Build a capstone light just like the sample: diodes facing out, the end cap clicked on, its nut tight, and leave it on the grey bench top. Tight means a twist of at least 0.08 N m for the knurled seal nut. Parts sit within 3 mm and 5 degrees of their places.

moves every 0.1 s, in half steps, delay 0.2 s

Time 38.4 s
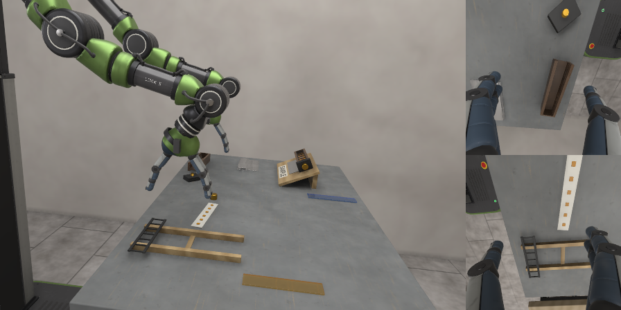C516 R468581450500600500600500491126t500425646i512574647m488574647e405494455 L478581560500600500400500509126t500575645i512426647m488426647e414494565

R496498500 L496498500
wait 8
R500496500
R509488499500500496500
R522480498500500489500
R538472498499500480500
R549466496497500471500
R561458494497500460500
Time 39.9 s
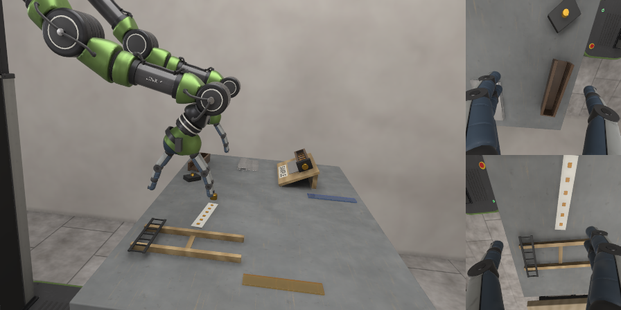C516 R470579449502600500600498491126t500425646i512574647m488574647e405494455 L478581560500600500400500509126t500575645i512426647m488426647e414494565

R567454494495500453500
R571452494496500451500
R571454494496500455500
R561460494497500469500
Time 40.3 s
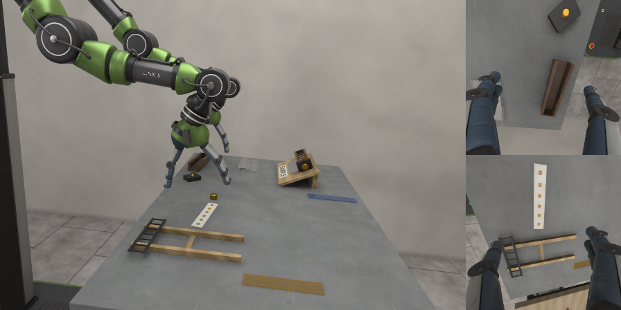C516 R481573448522597498597477491126t500425646i512574647m488574647e400498456 L478581560500600500400500509126t500575645i512426647m488426647e414494565

R545470496499500482500
R525482497
R509492499
hold
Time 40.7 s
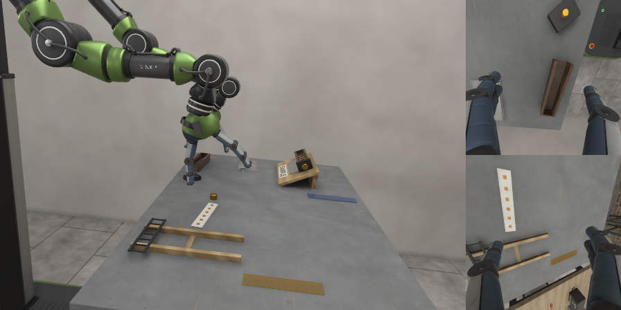C516 R493566447542591496590458492126t500425646i512574647m488574647e399499456 L478581560500600500400500509126t500575645i512426647m488426647e415494565

L496496500
hold
hold
hold
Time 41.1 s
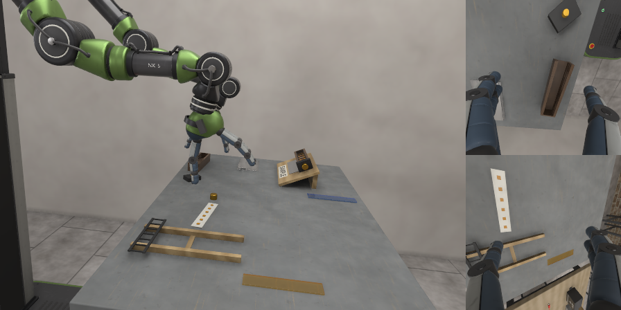C516 R494565447543590496590457492126t500425646i512574647m488574647e400499456 L478581560500600500400500509126t500575645i512426647m488426647e414494565

R496498500
hold
hold
hold
hold
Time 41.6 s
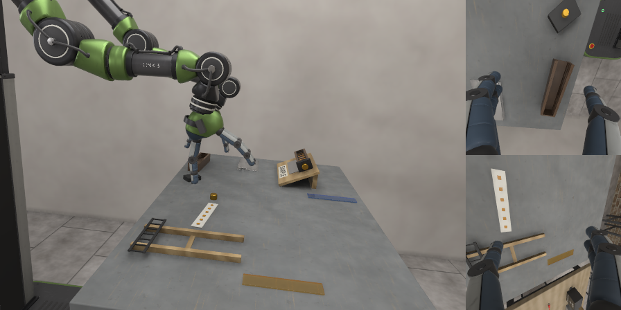C516 R494565447543590496590457492126t500425646i512574647m488574647e400499456 L478580560500600500400500509126t500575645i512426647m488426647e414494565

B504499505
B512499515
B521498526
B528497535
R506502502 B535497544
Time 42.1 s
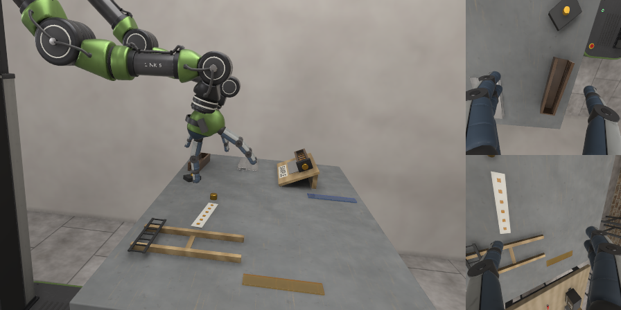C516 R496565450543590497590457493126t500425646i512574647m488574647e403499457 L479580562500600500400500507126t500575645i512426647m488426647e416494567

B542497551
B546497557
B548496561
B550496563
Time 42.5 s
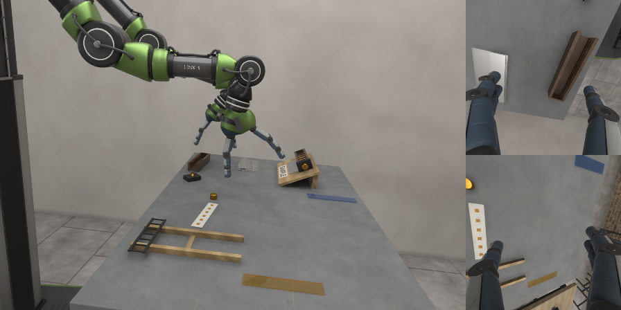C516 R518565469543590502590457504126t500425646i512574647m488574647e424499465 L487580578500600500400500495126t500575645i512426647m488426647e424494575

B550496562
B548497560
B544497556
B540497550
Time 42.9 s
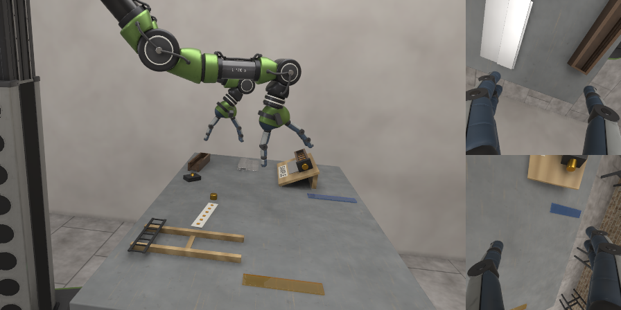C516 R544565501542590510588457520126t500425646i512574647m488574647e451499480 L494580603500600500403500478126t500575645i512426647m488426647e431494589

B533497542
B526498533
B518498523
B510499512
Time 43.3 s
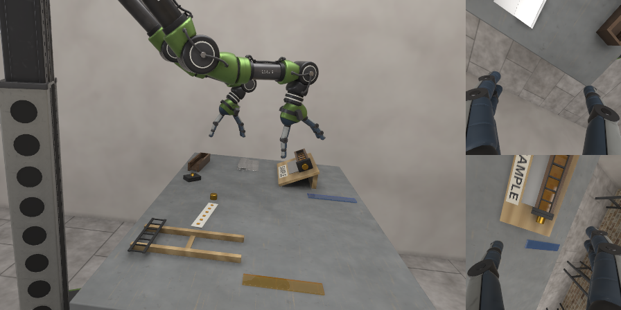C516 R561565531540590515584457533126t500425646i512574647m488574647e472499497 L497581625500600500407500464126t500575645i512426647m488426647e436495601

hold
hold
hold
hold
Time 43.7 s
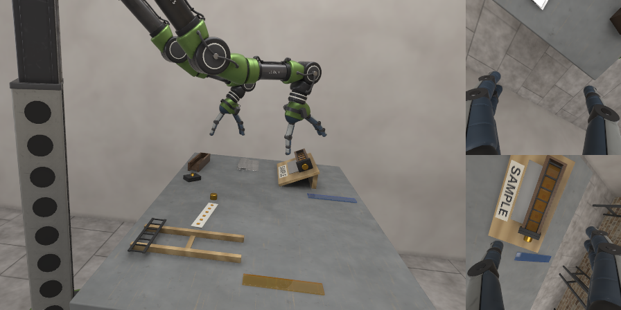C516 R565565541539590517583457537126t500425646i512574647m488574647e477500502 L496581632500600500409500459126t500575645i512426647m488426647e437495605

hold
hold
hold
hold
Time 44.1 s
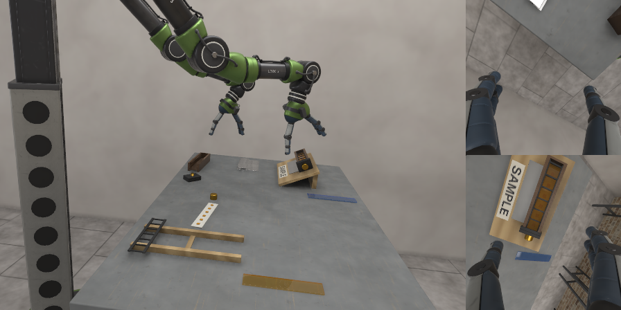C516 R564565540539590517583457536126t500425646i512574647m488574647e478499502 L496580631500600500409500460126t500575645i512426647m488426647e438494605

hold
R483500506501500498500t500505500i500495500m500495500 L509484504501500496500t500495500i500505500m500505500
R468504515503500497500t500512500i500488500m500488500 L525472512503500493500t500488500i500512500m500512500
R441508535506506496500i500489500m500489500 L553456523507500481500t500488500i500512500m500512500
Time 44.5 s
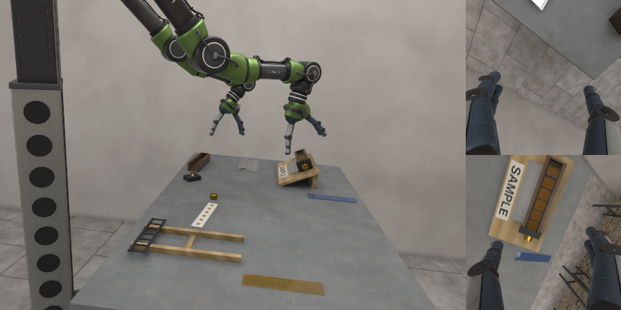C516 R564565541539590517583457536126t500425646i512574647m488574647e478499502 L496580631500600500409500460126t500575645i512426647m488426647e438494605

R418512549509514495500t500511499i500489499m500489499 L575446534514500469500t500489500i500511500m500511500
R389514563511524500500t500511500i500489500m500489500 L599442544520500456500t500489500i500511500m500511500
R370514571513534505500t500511500i500489500m500489500 L609444550523500447500t500489500i500511500m500511500
R362512576513540512500t500512500i500488500m500488500 L599454544521500452500t500489500i500511500m500511500
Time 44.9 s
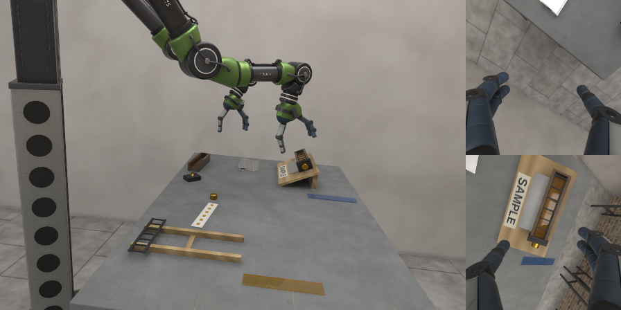C516 R557566545542589518583455533106t500438646i512561647m488561647e470504502 L504575635509600504409510460106t500562646i512439647m488439647e439493606

R358514575510544517500t500511500i500489500m500489500 L573468533517500462500t500489499i500511498m500511498
R359514573507544525500t500503500i500498500m500498500 L533478513512500477500t500489494i500511493m500511493
R356516569503544529500t500514499i500490500m500490500 L498486499506500485500t500489489i500512488m500512488
R354516564498540532500t500502500i500498500m500498500 L478490489t500487485i500513486m500513486
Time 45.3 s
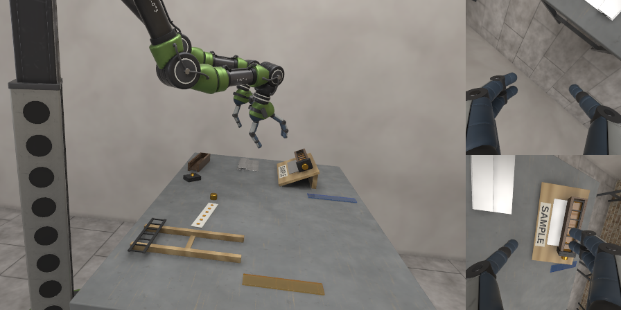C516 R534569558541590515590457510078t500452646i512547647m488547647e456512502 L522566643535592515416538463079t500549646i512453647m488453647e439493606

R351516559493536534500t500514498i500488499m500488499 L475490488t500490490i500508492m500508492
R350518552488532534500t500498500i500500499m500500499 L482492491t500494498i500503499m500503499
R350520546483528536500i500501500m500501500 Lt500499498i500501498m500501498
R354528536480520535500 Lt500497498i500502499m500502499
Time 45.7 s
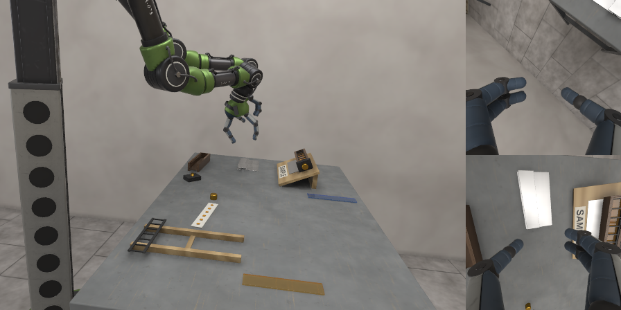C516 R509572570528596506595473487063t500460645i512541647m488541647e448514503 L521564643541590518418545464047t500533632i512469633m488469633e434498604

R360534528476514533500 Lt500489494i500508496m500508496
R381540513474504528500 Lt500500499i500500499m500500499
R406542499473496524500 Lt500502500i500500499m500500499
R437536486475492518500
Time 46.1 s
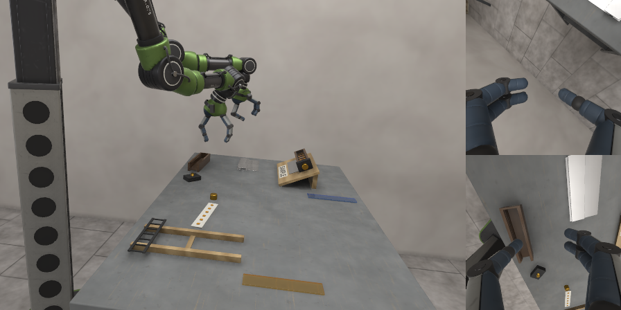C516 R483577577508599492597490476066t500458645i512541647m488541647e444514508 L520564642541589518418545464040t500528629i512471631m488471631e433499603

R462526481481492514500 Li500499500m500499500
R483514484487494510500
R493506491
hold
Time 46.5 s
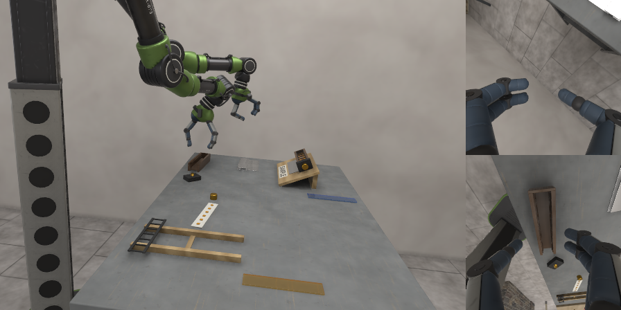C516 R470583576497597477598498479066t500458645i512541647m488541647e444512513 L520564642541589518418545464041t500530629i512471630m488471630e433499603

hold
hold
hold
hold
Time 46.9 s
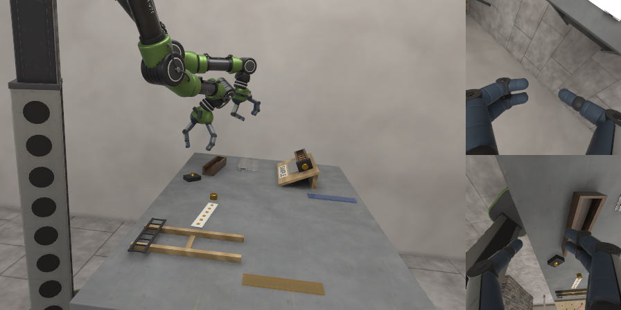C516 R469584575495596474598500481066t500458645i512541647m488541647e444511514 L521564642541590518418545464042t500530629i512471630m488471630e433499603

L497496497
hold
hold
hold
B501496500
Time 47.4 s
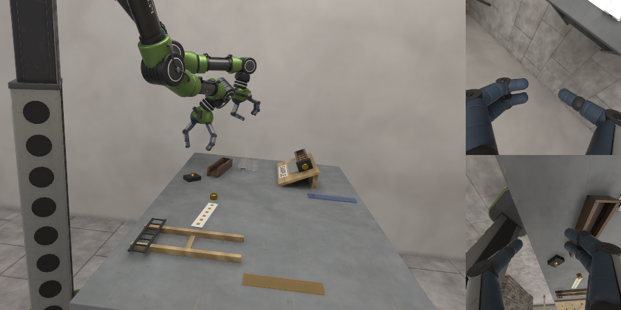C516 R469584575495596474598500481066t500458645i512541647m488541647e444511514 L520564642541590518418545464042t500530629i512471630m488471630e433499603

B505485500
L500498496 B511469501
B515457501
R510500487 B517452501
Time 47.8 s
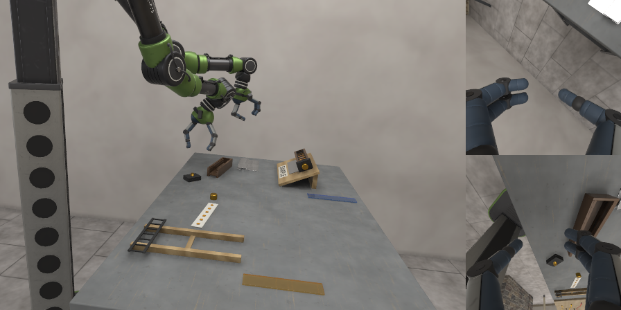C516 R471584573495596474598500481066t500458645i512541647m488541647e446511512 L522564640541589517418545463042t500530629i512471630m488471630e434499602

B516455500
B512465500
B506481500
hold
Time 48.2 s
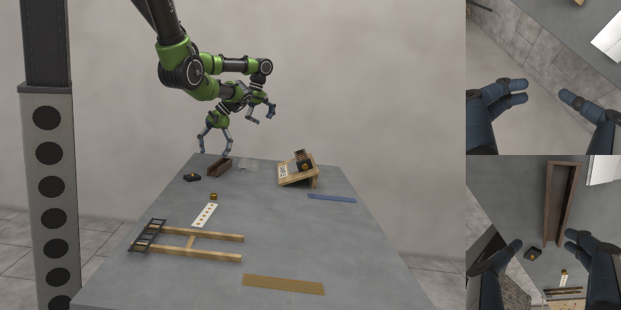C516 R487584556494597475598501481066t500458645i512541647m488541647e459511498 L538564623540590518418544464042t500530629i512471630m488471630e448499587

R484496513499500497500
R493498508
hold
hold
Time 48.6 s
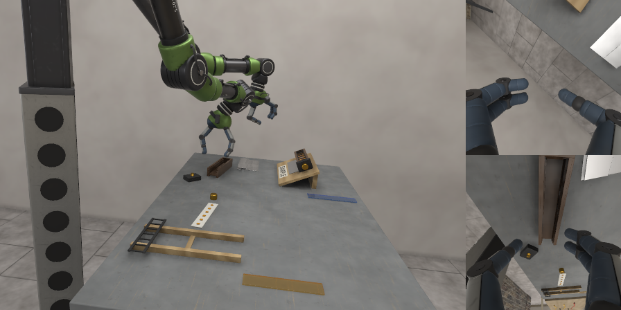C516 R486584556495596474598500481066t500458645i512541647m488541647e462511495 L537564624541589518418545463042t500530629i512471630m488471630e450500584

hold
hold
hold
hold
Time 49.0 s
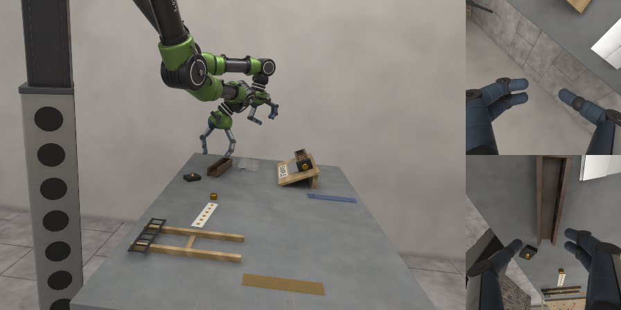C516 R488584555495597475598500481066t500458645i512541647m488541647e463511494 L539564622541590518418545464042t500530629i512471630m488471630e451499584

L493498501500500500500
hold
hold
R510498506500510500500
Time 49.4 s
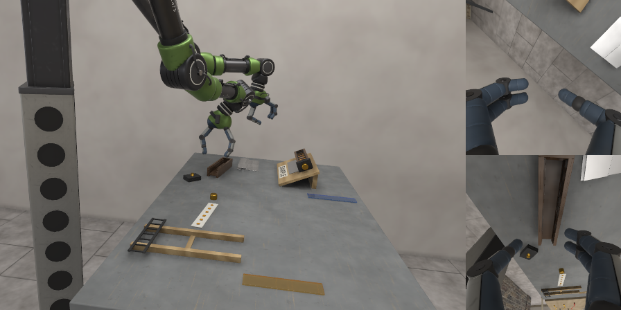C516 R487584556495597474598500481066t500458645i512541647m488541647e463511494 L538564623541590518418545463042t500530629i512471630m488471630e451499584

R519498518500518500500
R522498526500522500500
R518500525500520500500
R511500515
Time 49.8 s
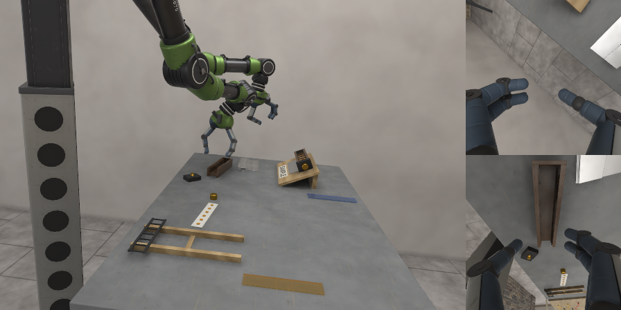C516 R489584557493596475597500475066t500458645i512541647m488541647e464510496 L538564623541590518418544464042t500530629i512471630m488471630e451499584

hold
hold
hold
R499514497
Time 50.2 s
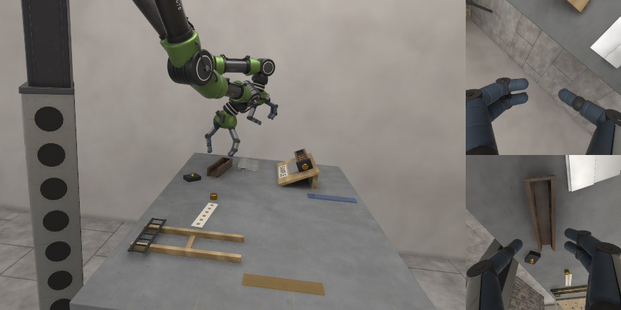C516 R491584560491596475595500468066t500458645i512541647m488541647e466508499 L538564623541590518418544464042t500530629i512471630m488471630e451499584

R499532497
R499550497
R501558498
R501554498
